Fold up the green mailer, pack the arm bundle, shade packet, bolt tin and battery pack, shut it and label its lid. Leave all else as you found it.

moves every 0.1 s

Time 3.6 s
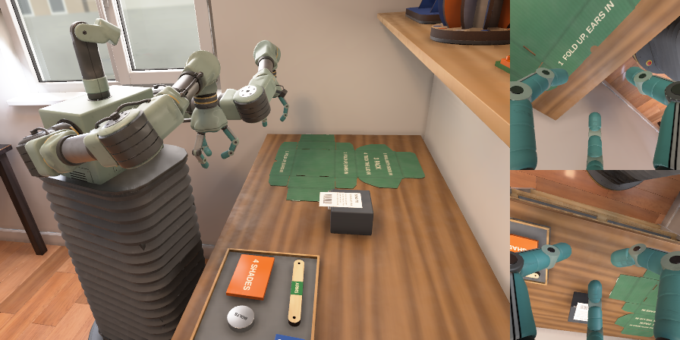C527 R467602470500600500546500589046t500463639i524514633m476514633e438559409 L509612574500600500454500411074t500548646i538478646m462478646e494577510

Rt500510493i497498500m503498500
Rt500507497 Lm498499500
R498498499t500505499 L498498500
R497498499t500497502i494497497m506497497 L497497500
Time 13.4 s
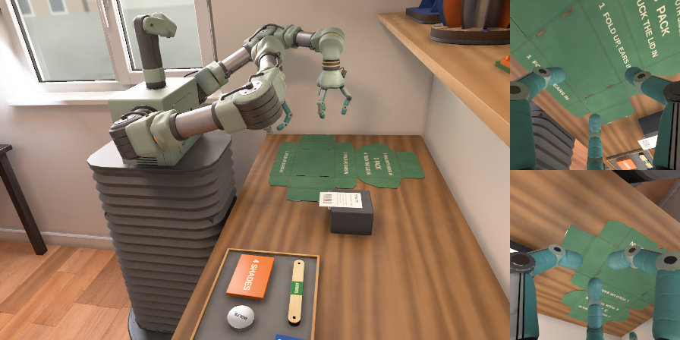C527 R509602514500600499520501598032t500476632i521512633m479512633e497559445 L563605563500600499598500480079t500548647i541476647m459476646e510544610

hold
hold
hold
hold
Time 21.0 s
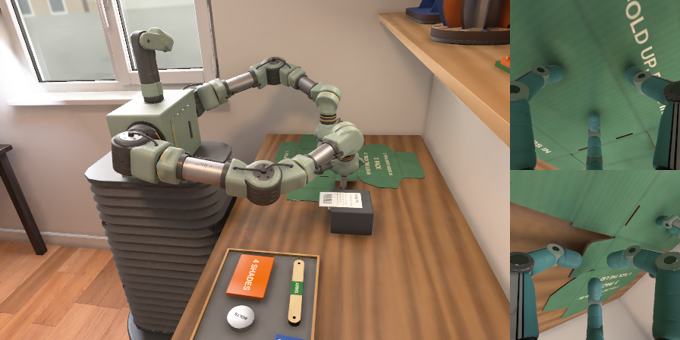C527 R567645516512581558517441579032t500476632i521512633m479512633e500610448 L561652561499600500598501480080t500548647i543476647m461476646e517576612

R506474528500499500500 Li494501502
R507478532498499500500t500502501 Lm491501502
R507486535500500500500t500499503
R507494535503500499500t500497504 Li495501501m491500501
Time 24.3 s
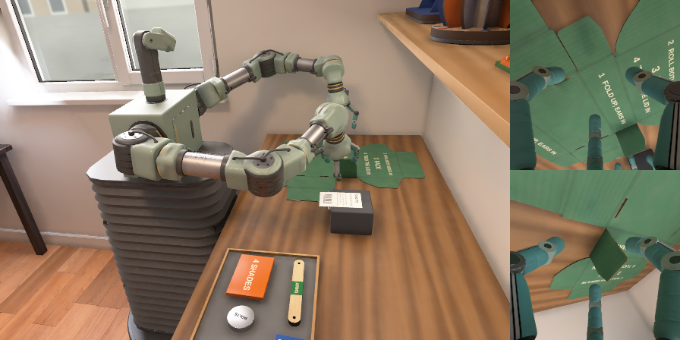C527 R563638516523588542524453585081t500452646i542524647m458524647e500601444 L581632590516598489598483492080t500549647i542476646m458476647e507571626

R496525497491504499500 L522529533495494491500
R497520499492504500500 L514533522495494491500
R497517499492504500500 L507531514494494492500e494522515
R497513500492504499500e503504511 L502524506496495494500
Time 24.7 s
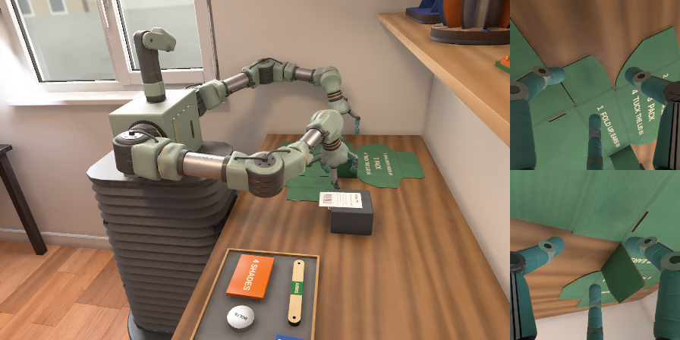C527 R563646515526591531528462588081t500452646i542524647m458524647e500603445 L587644599527595485596473501080t500548647i542476646m458476647e505579633

R498510499491504499500 L500519502497497496500
R498508500491504499500 L499514500
R499505500492504499500 L498510499
R496503501495503499500 L494505495
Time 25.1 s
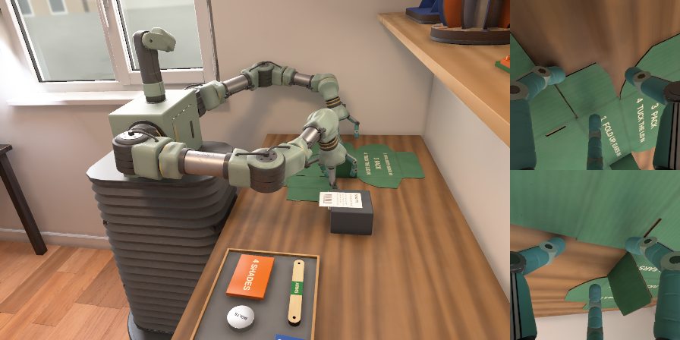C527 R563649515528594520532471590080t500453646i542524647m458524647e501602449 L587649599530594483595470503080t500548647i542477646m458476647e504583635

R493502500 L490501490
R489501498 L488501488i500498501
R487501494t500498501 L487500489
R484501489 L484500487i499495501
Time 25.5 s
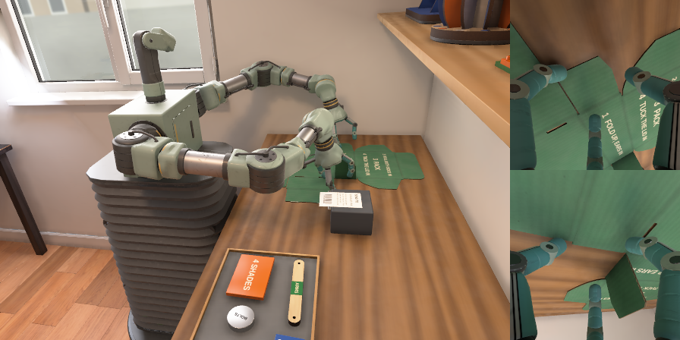C527 R560649514529594519532472590079t500455646i542524647m458524647e501602447 L584649596530594484595470503079t500548647i542480646m458476647e503582636

R482501485t500497501 L481500485
R480501482t500495501 L479500482i499494501
R480501480 L479501480i499494501
R480501479t500494501 L480501479i499493501
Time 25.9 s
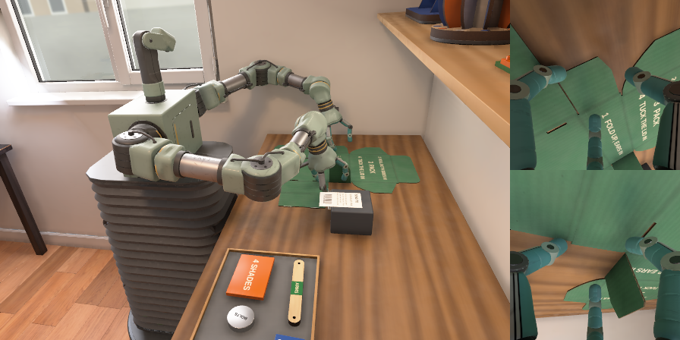C527 R553649508529594519532472590078t500455647i542524647m458524647e498602439 L577649589530594484595470503079t500548647i542478646m458476647e502582638

R481501479t500493500 L481501479
R482502478 L482501478i499493501
R483502477t500493500 L482501477i499493501
R484502475 L483501476
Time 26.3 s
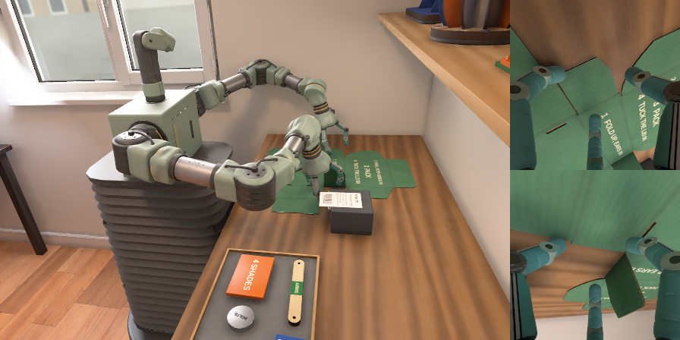C527 R548649501529594519532472590080t500453646i542524647m458524647e494603431 L572649582530594484595470503080t500548647i542477647m458476647e502581637

R484502474t500493501 L483502475
R485502474 L485502474
R486502474 L485502473e509497488
R489502478 L488502477i499494500
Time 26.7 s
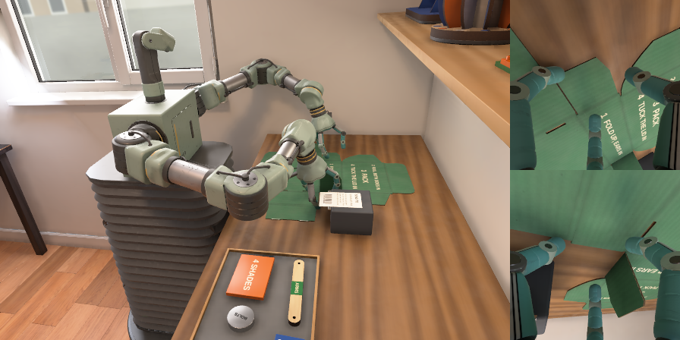C527 R543649492529594519533472590080t500452647i542524647m458524647e490603422 L567649573530594484595470503080t500548647i542476647m458476647e504580635

R491501482t500493500 L491501483
R495497489 L496496491
R498489495 L499490498
R497477503 L500482500
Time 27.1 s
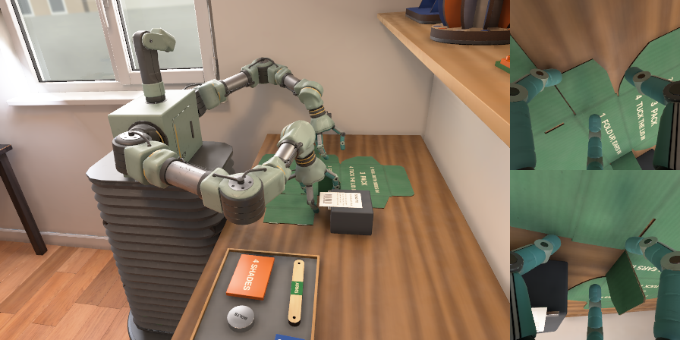C527 R542647488529594519533472590084t500446647i542524647m458524647e487603419 L566647570530594484596471503082t500548647i541471647m458476647e505579633

R493465510500500500500t500503500 L499474500i500501500
R486457521500500501500t500505500 L496467497501501501500i501505500
R480454531501499503500t500505500 L495462493503503503500
R476458542503497506500t500503500 L493460486505505506500i500504500
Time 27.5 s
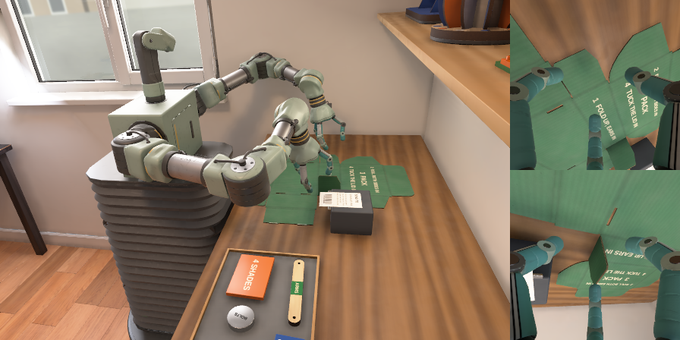C527 R537633497527594520533472590081t500451647i542524647m458524647e490594422 L565636569527595485596472500081t500548647i542475647m458476647e504573633

R473464548505495510500 L490462479506506509500
R471472552506494512500 L486469471507507510500
R470476553507494513500 L483476466508507510500
R468482555507494512500 L482485466508507510500
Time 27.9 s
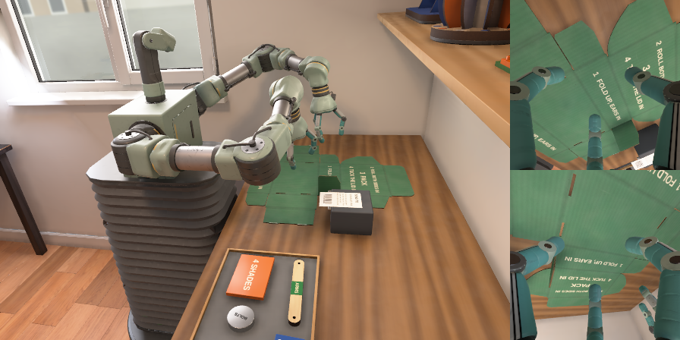C527 R526623516511595528531470590081t500451647i542524647m458524647e496588435 L561625559514599491598485490080t500548647i542476647m458476647e508564622

R468485556507494512500 L483492469507507510500
R469489555507494512500 L486497474507507510500
R472491551506494513500 L489500479507507509500
R476494542506494513500 L493500487505505506500
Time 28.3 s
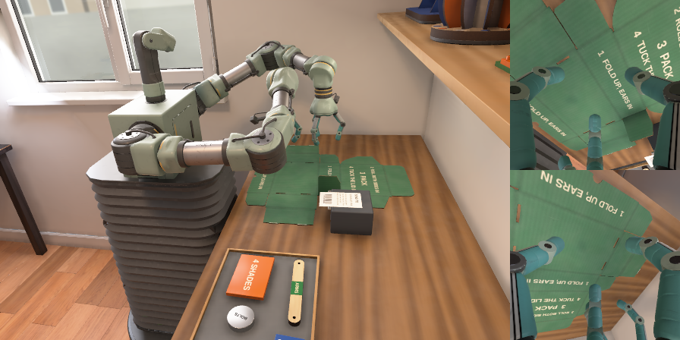C527 R515619536493594535529468590081t500451647i542524647m458524647e502589450 L556625550502600499598498481080t500548647i542476647m458476647e513560609

R481495532506494512500 L496499493
R488497519505496508500
hold
hold
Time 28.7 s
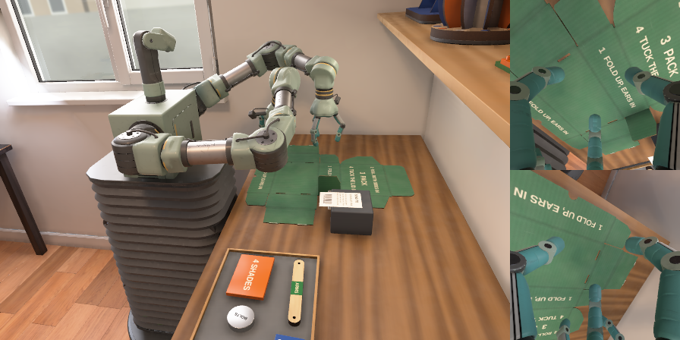C527 R510618542483591539528467590081t500451647i542524647m458524647e503592457 L556625549500600500598500480080t500548647i542476647m458476647e514559606

L498499499
hold
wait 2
R500499500
hold
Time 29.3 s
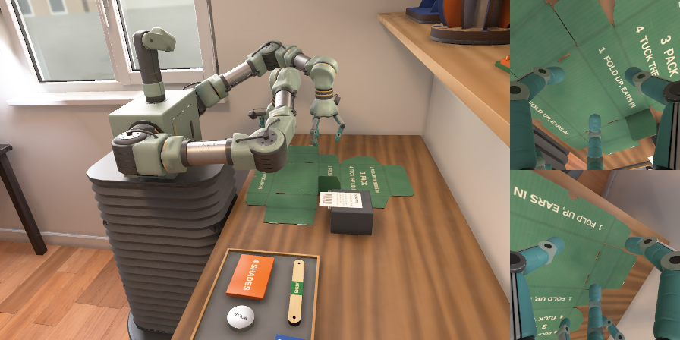C527 R511618542483591539528467590081t500451647i542524647m458524647e503592457 L555625549500600500598500480080t500548647i542476647m458476647e514559606

hold
R499499499
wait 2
B498496500
B492486502
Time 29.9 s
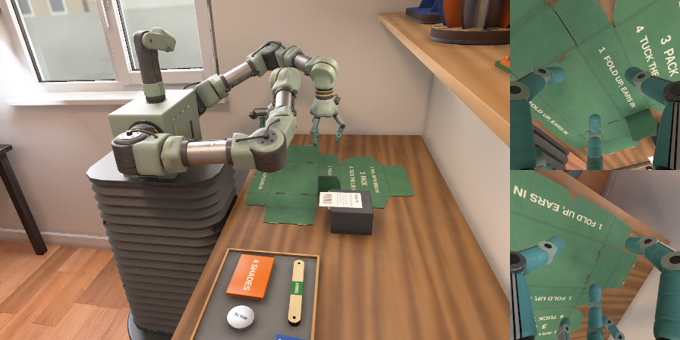C527 R511619542483591539528467590081t500451647i542524647m458524647e503592457 L555625549500600500598500480080t500548647i542476647m458476647e513559606

B484472504
B478462505
B477460504
B480467503
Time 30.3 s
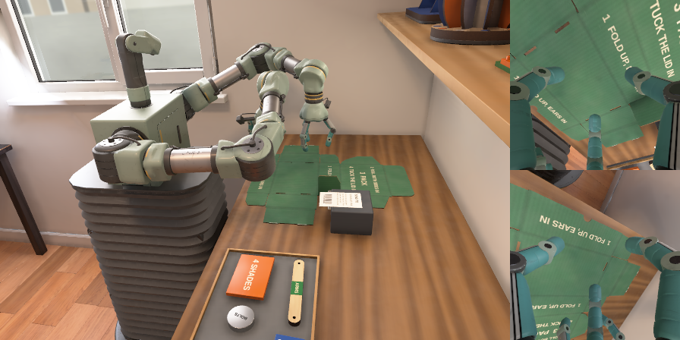C527 R499618530483591539527466590081t500451647i542524647m458524647e493592445 L543624537501600500598499481080t500548647i542476647m458476647e501559594

B488480502
hold
hold
hold
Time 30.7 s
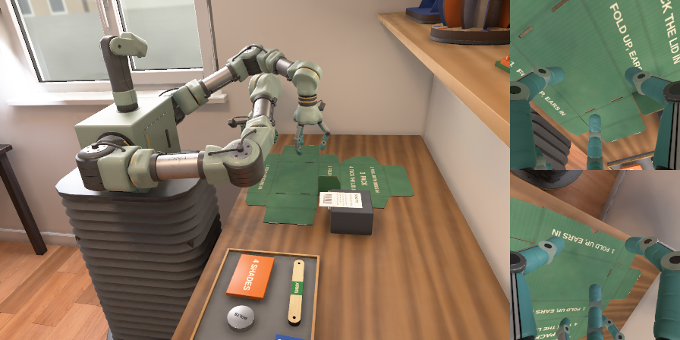C527 R496619527482591539527467590081t500451647i542524647m458524647e489592442 L540625534500600500598500481080t500548647i542476647m458476647e497560590

hold
hold
hold
hold
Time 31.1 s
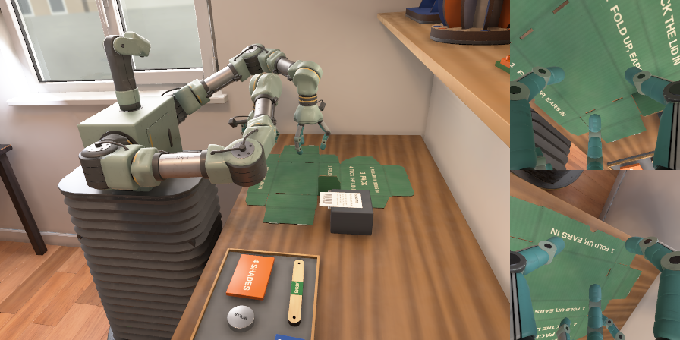C527 R495618526483591539527467590081t500451647i542524647m458524647e489592441 L540625534501600500598499481080t500548647i542476647m458476647e497559591

hold
hold
hold
hold
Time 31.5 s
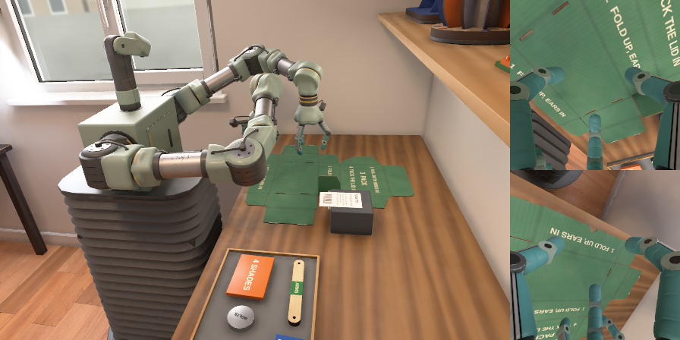C527 R496618527483591538527467591081t500451647i542524647m458524647e489592442 L540625535500600500598500481080t500548647i542476647m458476647e497559591

hold
R496504509t500499500i502501500m498501500 L499512498
R493511520 L500527498
R489521531 L500544498
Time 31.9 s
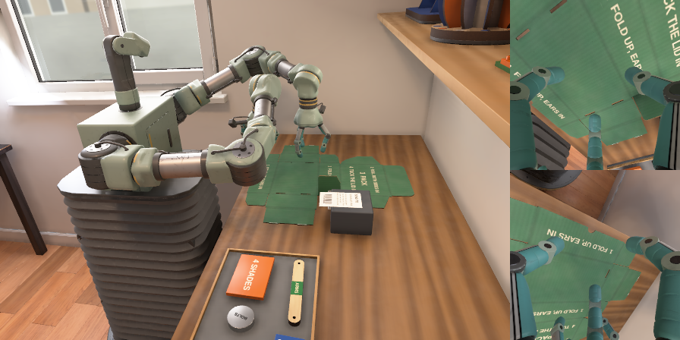C527 R495620530483591538526467590083t500451647i543525647m457525647e490593444 L540629534500600500598500481080t500548647i542476647m458476647e498562591

R488528535t500499500 L500551498
R488535534 L499550497
R489539529 L499543497
R492539520 L499533497
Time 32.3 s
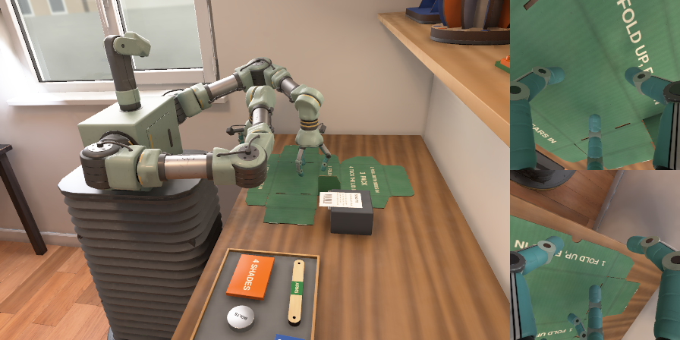C527 R491632542482591538527467591084t500450647i543525647m457525647e490601454 L541647533500600500598500481080t500548647i542476647m458476647e502572590

R494536513 L499525498
R496529506 L498517499500500500500
R498522503 L498516500
R500514500
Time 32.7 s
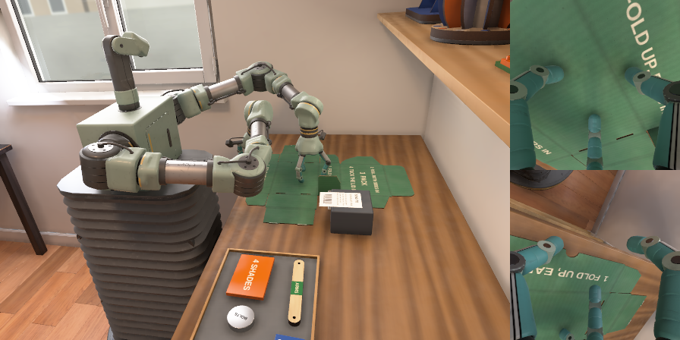C527 R489644546483591538526467591084t500450647i543525647m457525647e489609457 L541652533500600500598500481080t500548647i543476646m459476646e503575590

L499516501m499500501
Lt500501500i497500501
hold
Li496501502m498501502
hold
Lm498502502
R501499500 Li495501503m498502503
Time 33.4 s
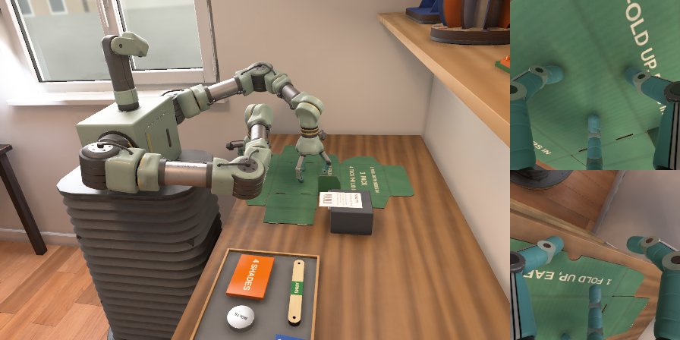C527 R489646546483591538526467590084t500450647i543525647m457525647e488610456 L541652533500600500598500481081t500547646i543475646m459475646e503575589

Lt500502501
R501499500
Li494501502m497502502
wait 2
R502505499
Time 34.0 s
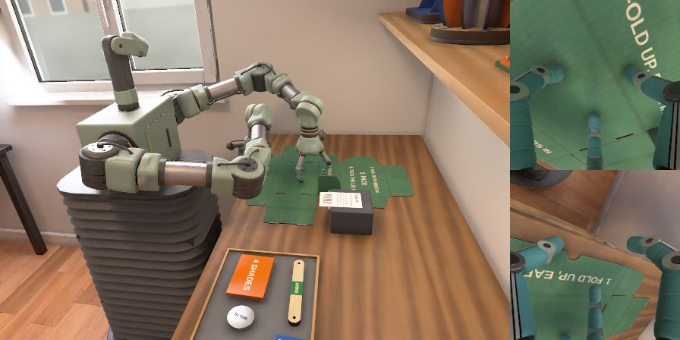C527 R489646546483591538526467590084t500450647i543525647m457525647e488610457 L541652533499600500598501481080t500548647i543476647m459476647e503575589

R503510499 Li493501501
R505510498 Lm496501502
R505505498
R505502498
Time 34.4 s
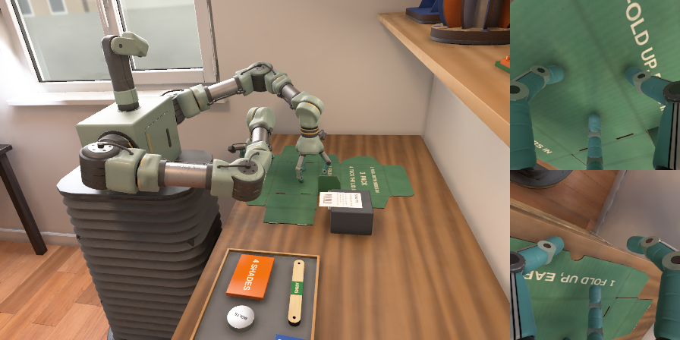C527 R491648546483591538527467590084t500451647i543525647m457525647e488612456 L541652533499600500598501481080t500548647i543476647m459476647e503575589

R504501499499499499500
R502501499498499492500 Li492501501
R499500500497500485500t500498500
R497500500497500479500 Lm495501502
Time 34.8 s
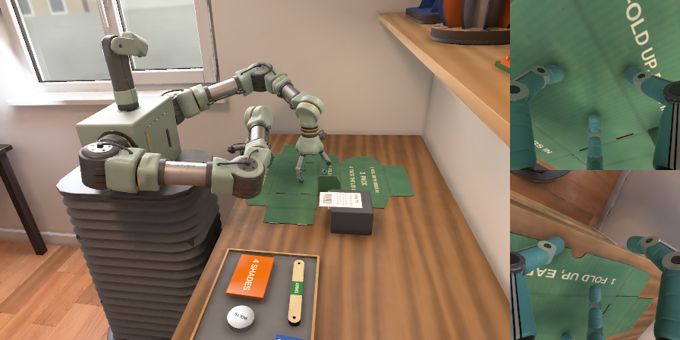C527 R491648546489593536524467591083t500451646i543525647m457525647e489610457 L541652533500600500598500481080t500548647i543476647m459476647e503575589

R497500500496500478500 Lt500501500
R497500500496499477500t500497500 Li492501501
R498501500495499477500e501490510
R498501499495499477500e500498511 Li491501501
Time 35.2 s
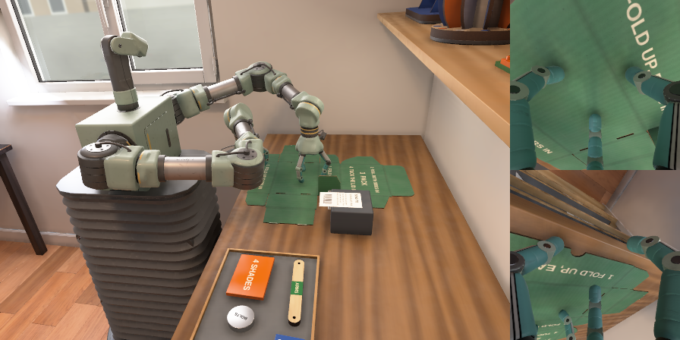C527 R489648546515594531515467593083t500451646i543525647m457525647e489605459 L540652533499600500598501481080t500549647i542476646m459477647e503575589

R499501499496499478500t500497501e499504513
R500499499497499482500e499505510 Lm496500501
R502497499498499487500t500496501 Lm496499501
R504493499499499492500 Lt500500499
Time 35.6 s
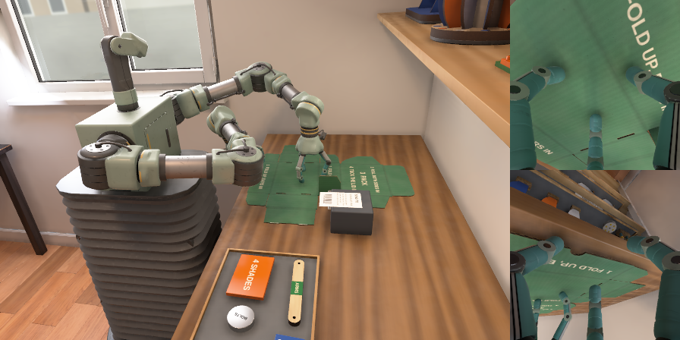C527 R488648546535590528508468594084t500450647i543525647m457525647e489605464 L541652533499600500598501481080t500549647i542476646m458477646e503576589

R505490499 Li492500501
R505487498501497495500
R505485497502495494500 Lt500499500m497498502
R506481496504492493500
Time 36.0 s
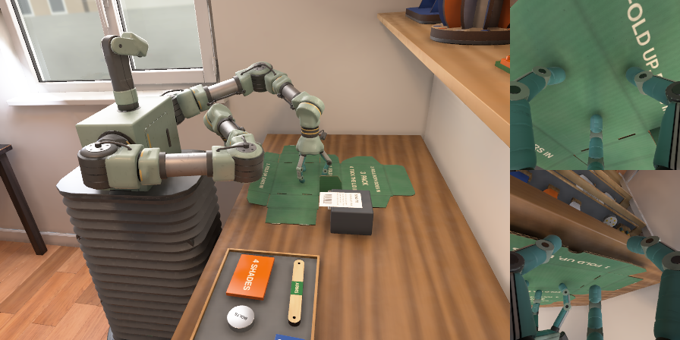C527 R488645546538588529505467594086t500448647i543525647m457525647e489603464 L541652533499600500598501481080t500549646i541477646m457478646e503575589

R508477495505489492500 Lt500499501m498497502
R512474493505486490500t500501500 Lm498496502
R515474492505484488500t500502500
R519477491504483488500 Li493499502
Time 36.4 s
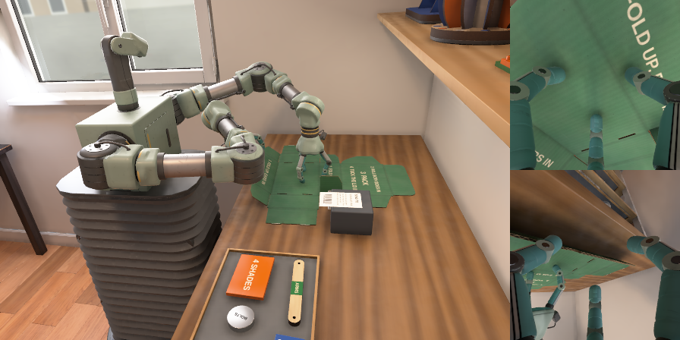C527 R490636544542582539489461592085t500449647i543525647m457525647e490600457 L541652533500600500598500481079t500548647i541477646m457478646e503576589

R522481490503482489500t500501500 Lm498495502
R524488488502482489500
R525495485502482489500 Lt500501500
R524501484501484489500 Lm499495502
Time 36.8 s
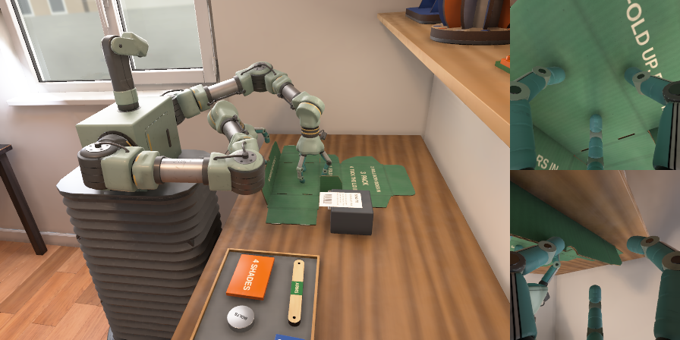C527 R498631541542575551466462586083t500452646i543525647m457525647e489602445 L541652533500600500598500482079t500547647i541476647m458477646e503575589

R523505483500485490500 Lm499494502
R521509483499488491500 Li494499501
R520512483498490493500t500494501
R518514484498492494500 Lt500501500
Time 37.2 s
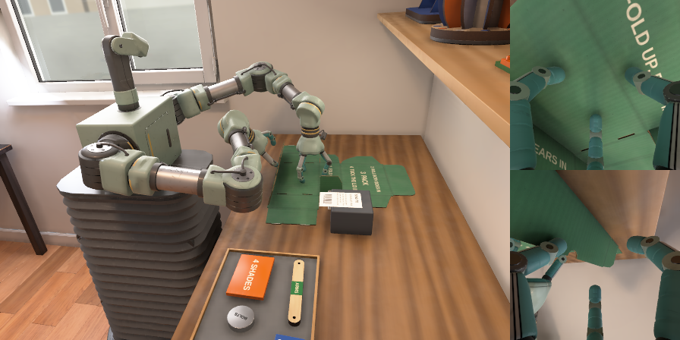C527 R505634536542571557448467579081t500454646i543525647m457525647e487607435 L541652533499600500598501482080t500548647i541476647m458477646e503575589

R517514486498494496500t500492501 Lm499494502
R513511489t500492500 Lm499493502
R509508492499499499500t500492500
Rt500492500 Lm499493502
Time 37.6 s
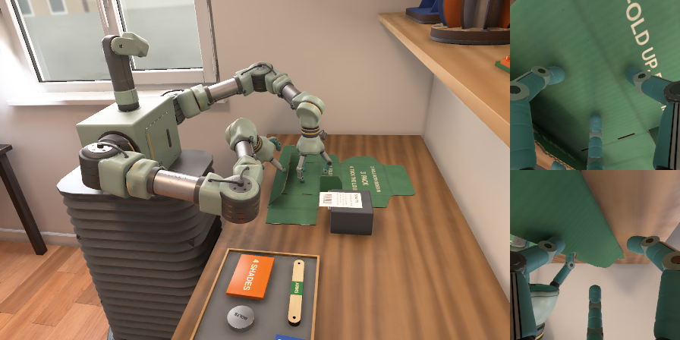C527 R510638532541570558443470577083t500451647i543525647m457525647e485610430 L541652533499600500598501482080t500548647i542476646m458477646e503575589

R501501498
R494494501502502503500t500492500
R487487505504504506500 Lm499492502
R479484506506507510500 Lt500499500
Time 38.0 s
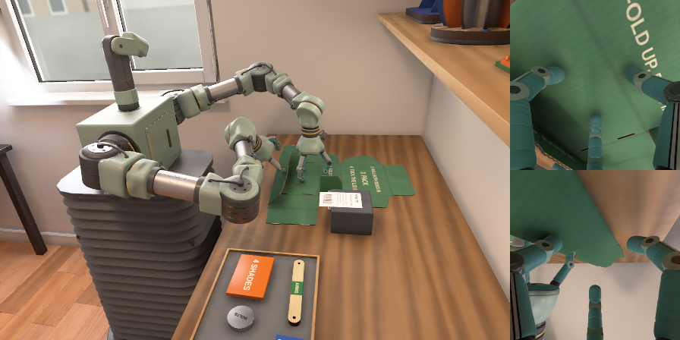C527 R508636533540570558445467577086t500448647i543525647m457525647e485610430 L541652533499600500598501482080t500548647i542476646m458477647e503575589

R475485504507508513500
R478491501506508513500t500498500 Lm499492502
R483496498505507512500t500499500
R486499497505506511500t500499500
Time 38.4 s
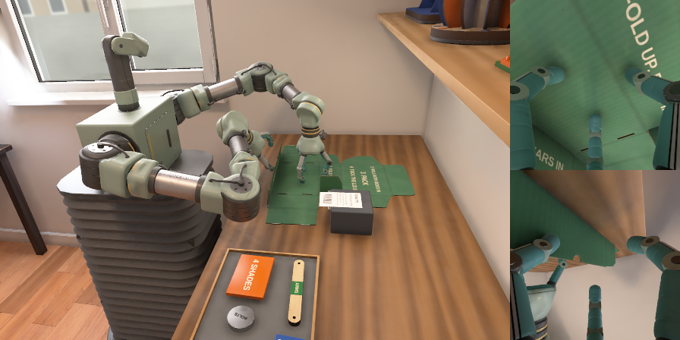C527 R500632533535572560459454579087t500446647i543525647m457525647e486611432 L541652533499600500598501482080t500548647i542476646m458477647e503575589

R487501496505506511500t500501500
R489503491504506511500
R490504487503506510500t500502500e494510487
R491505484503506510500t500503500e493509484
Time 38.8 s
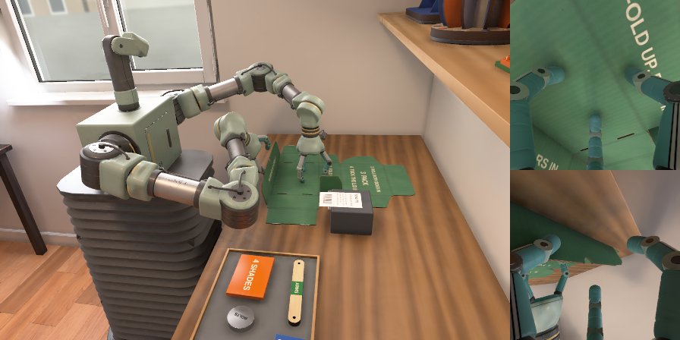C527 R496633531530573561472446579086t500447647i543525647m457525647e484615430 L541652533499600500598501482080t500548647i542476646m458477647e503575589

R492505482504506510500 Lm499491501
R494505478504506511500t500502500
R497503473503506511500
R499502470503506511500
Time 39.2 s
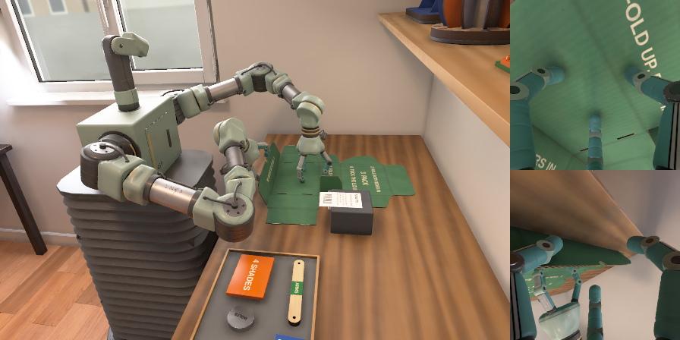C527 R494635523525574562486439578085t500449647i543525647m457525647e481619422 L541652533500600500598500482080t500548647i542475646m458476646e503575589

R499502467503506511500 Lt500501500i493500502
R500502459504507513500
R501502452504508515500
R501501463503506512500
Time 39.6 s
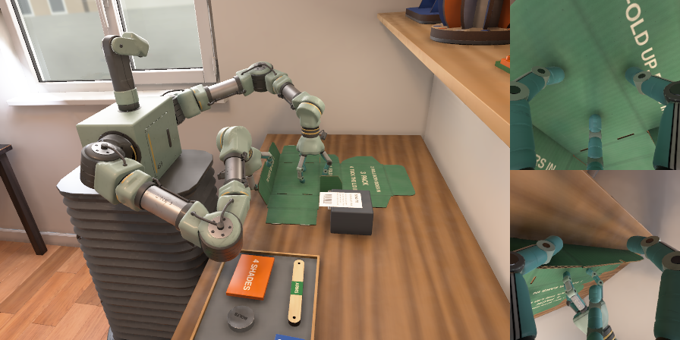C527 R494636509519575563503435576085t500449647i543525647m457525647e473623410 L541652533500600500598500482080t500548647i542476647m458476646e503575589

hold
Li492501501
R501500501
hold
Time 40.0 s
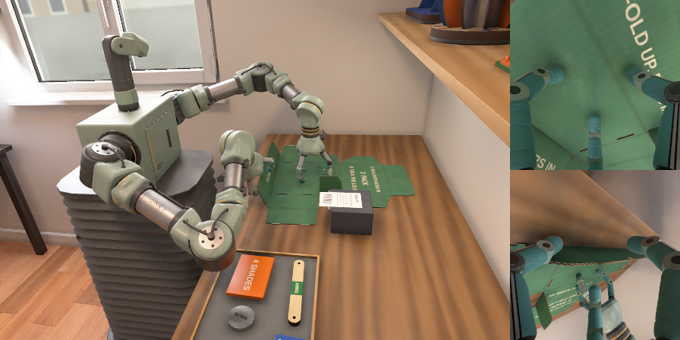C527 R494636504516575564508435575085t500449647i543525647m457525647e471624406 L541652533500600501598501482081t500548647i542475647m458476646e503575589

R502499499500500501500t500504500i496498500m504498500
R508499494502500503500t500512494i490494493m510494493
R515498489503500506500t500512493i490494493m510494493
R522496488503500505500t500511491i489494489m511494489 Lm500492502
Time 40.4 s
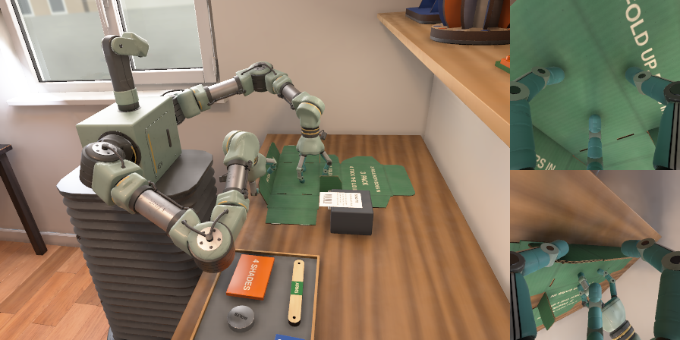C527 R496636502513575565511434574065t500460642i535520642m465520642e470624405 L541652533500600500598500482081t500548647i542475647m458476646e503575589

R526493492t500510492i494496495m506496495 Li492502501
R530492498t500509497i493496499m507496499
R530492505t500513495i485491495m515491495
R528493512t500518492i476486488m524486488
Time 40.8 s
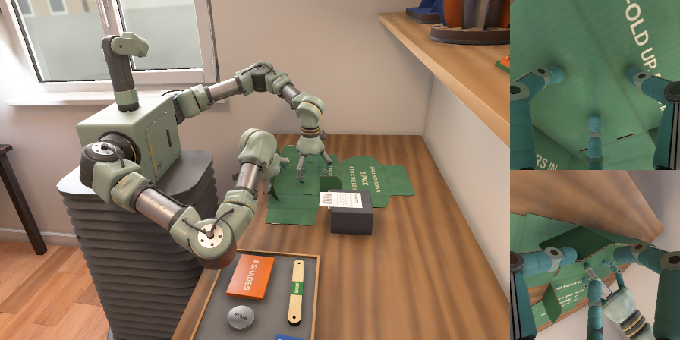C527 R506634501511574566512433573043t500470636i525515637m475515637e472622406 L541652533499600500598501482081t500548647i542475647m458476646e503575589

R523493519t500517491i478487487m522487487
R516496526t500489504i509505500m491505500
R509498531t500486502
R502504534t500482504i517510505m483510505
